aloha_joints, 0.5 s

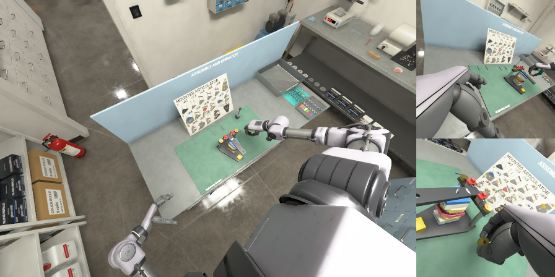R joints -44 58 98 61 -13 -12, 263 -532 130, 0 -1 -100, 98 22 0, 16, tips 15 31 124, 22 62 126, 5 63 124, -12 43 55, -28 40 51. L joints -14 6 120 60 -90 8, 298 93 244, -50 -67 -55, -86 47 21, 96, tips 15 12 123, 26 -105 124, 5 -106 125, -16 -106 122, -40 -102 103. Torso joints 752. Base. Head -48 66. Camera 200 -44 962, 27 -30 -91, -74 -67 0
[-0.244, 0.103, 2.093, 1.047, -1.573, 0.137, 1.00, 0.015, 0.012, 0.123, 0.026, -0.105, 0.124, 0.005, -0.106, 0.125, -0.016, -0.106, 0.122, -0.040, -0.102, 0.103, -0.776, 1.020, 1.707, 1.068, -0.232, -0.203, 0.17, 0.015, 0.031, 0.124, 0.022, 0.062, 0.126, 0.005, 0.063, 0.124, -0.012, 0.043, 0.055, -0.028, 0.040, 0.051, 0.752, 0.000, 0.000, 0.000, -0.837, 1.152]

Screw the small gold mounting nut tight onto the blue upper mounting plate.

[-0.243, 0.103, 2.093, 1.047, -1.573, 0.137, 1.00, 0.015, 0.012, 0.123, 0.026, -0.105, 0.124, 0.005, -0.106, 0.125, -0.016, -0.106, 0.122, -0.040, -0.102, 0.103, -0.640, 1.172, 1.669, 1.895, -0.614, -1.315, 0.02, 0.017, 0.045, 0.120, 0.021, 0.054, 0.123, 0.005, 0.057, 0.122, -0.012, 0.042, 0.056, -0.027, 0.040, 0.051, 0.752, 0.000, 0.000, 0.000, -0.837, 1.152]
